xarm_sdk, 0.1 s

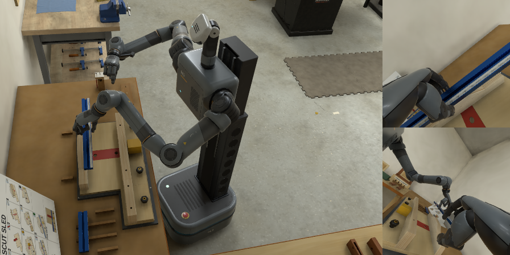R 373 -347 208, 38 55 -74, 42 61 67, 20, tips 17 21 124, 26 71 125, 6 44 75, -13 40 67. L 594 -90 194, 2 -1 -100, -95 30 -2, 31, tips 16 -23 123, 26 -71 124, 6 -71 124, -14 -43 56. Base. Camera 848 1089 1454, -39 -57 -72, -87 49 8
right.set_servo_cartesian([372.8, -347.4, 208.3, 137.8, 0.3, 145.4])
right.set_gripper_position(178)
right.move_thumb(16.6, 20.9, 123.7)
right.move_index(25.7, 71.1, 125.0)
right.move_middle(5.6, 44.0, 74.7)
right.move_ring(-13.1, 40.4, 66.6)
left.set_servo_cartesian([594.2, -90.4, 193.6, -178.9, -0.4, -107.5])
left.set_gripper_position(276)
left.move_thumb(16.3, -23.1, 123.3)
left.move_index(25.7, -70.7, 124.3)
left.move_middle(5.6, -70.8, 124.3)
left.move_ring(-13.6, -42.7, 56.1)
base.move(0.0, 0.0, 0.0)

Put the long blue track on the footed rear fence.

right.set_servo_cartesian([372.5, -347.4, 208.5, 137.8, 0.3, 145.4])
right.set_gripper_position(181)
right.move_thumb(16.8, 20.9, 123.7)
right.move_index(25.6, 71.2, 125.0)
right.move_middle(5.6, 44.0, 74.0)
right.move_ring(-13.4, 40.8, 66.2)
left.set_servo_cartesian([547.2, -72.0, 189.7, -179.6, -0.3, -107.6])
left.set_gripper_position(143)
left.move_thumb(19.3, -47.5, 116.3)
left.move_index(24.7, -58.4, 121.3)
left.move_middle(5.6, -59.4, 120.3)
left.move_ring(-13.4, -42.1, 56.6)
